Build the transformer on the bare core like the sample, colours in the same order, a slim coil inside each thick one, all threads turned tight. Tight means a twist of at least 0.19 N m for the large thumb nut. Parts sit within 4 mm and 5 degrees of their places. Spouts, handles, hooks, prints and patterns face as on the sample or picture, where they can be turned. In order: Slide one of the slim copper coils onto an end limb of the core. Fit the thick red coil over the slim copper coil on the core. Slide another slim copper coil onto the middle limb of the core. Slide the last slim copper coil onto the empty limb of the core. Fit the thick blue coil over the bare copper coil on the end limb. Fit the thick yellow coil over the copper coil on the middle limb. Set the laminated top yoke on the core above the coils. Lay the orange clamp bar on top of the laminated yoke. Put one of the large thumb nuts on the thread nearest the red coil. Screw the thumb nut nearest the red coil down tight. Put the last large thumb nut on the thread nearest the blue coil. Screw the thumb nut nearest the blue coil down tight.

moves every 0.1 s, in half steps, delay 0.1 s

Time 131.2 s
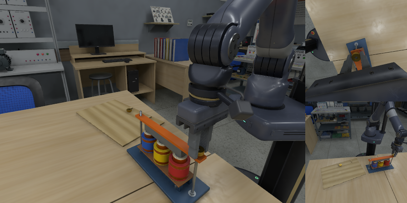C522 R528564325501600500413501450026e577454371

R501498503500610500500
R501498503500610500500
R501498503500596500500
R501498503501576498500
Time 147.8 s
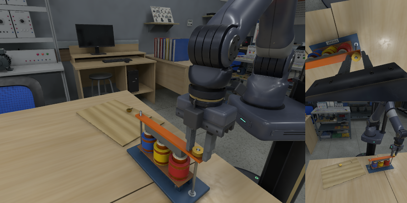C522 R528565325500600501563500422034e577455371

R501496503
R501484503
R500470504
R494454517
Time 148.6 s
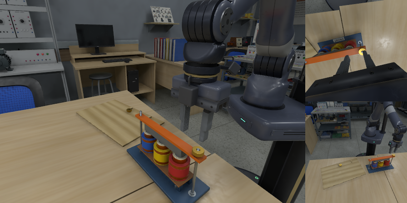C522 R524554333500600501566500425044e579450378

R455496596500472500500
R454498598499470502500
R456500599499468502500
R457504597502468501500
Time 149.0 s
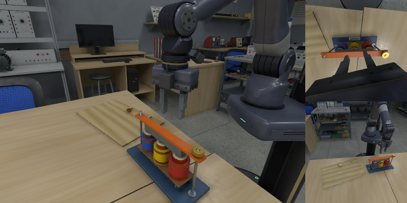C522 R514553354500600500580500440044e576448388

R457506597502470501500
R456510599500470500500
R456514599500468500500
R454518598502468501500
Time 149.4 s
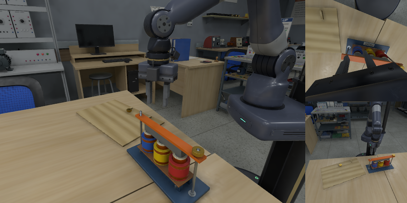C522 R505555375500600500592499460044e571449396

R456520594501468503500
R458526593501470503500
R458528593502470501500
R459530591500468500500
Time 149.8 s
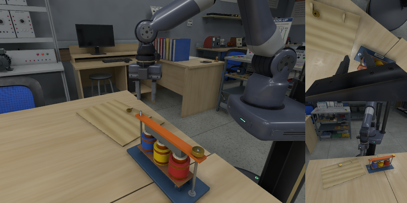C522 R495560396500600500599500483044e564453404

R460534589500468500500
R459538591502470501500
R459540591502470501500
R460540589499468502500
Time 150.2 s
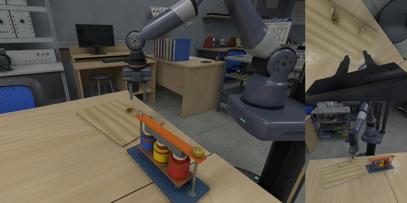C522 R486567415501600500600499506044e555460413

R460540589499468502500
R462542584502470501500
R465544579502472501500
R471546564499474502500
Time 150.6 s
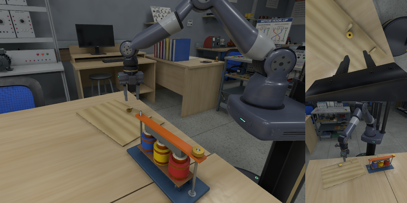C522 R477577435501600500596500530044e546471423

R481542546499480502500
R490534526502486501500
R495524511502492501500
R499512502
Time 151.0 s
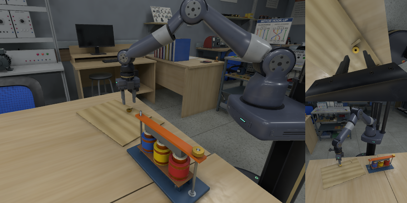C522 R472586445500600499590500544044e541481429

R502502501
hold
hold
R500498500500498500500
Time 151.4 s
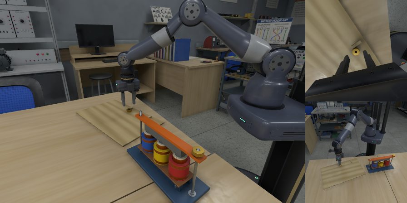C522 R472588446500600500589500545044e540482429

hold
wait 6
R503498499
hold
hold
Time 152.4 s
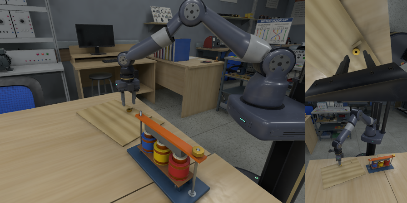C522 R472588446500600500589500546044e540482429

hold
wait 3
R502510501
R501524498
R501536498
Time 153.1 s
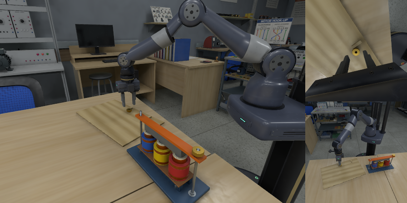C522 R472589446500600500589500546044e540483429

R502538501
R502530501
R502520501
R503508499
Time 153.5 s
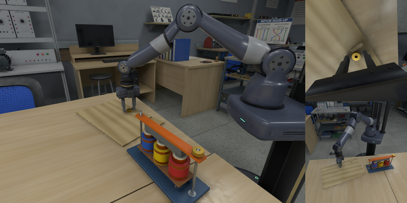C522 R472597445500600500589500546044e538488429

hold
hold
hold
R502498501500500500476
hold
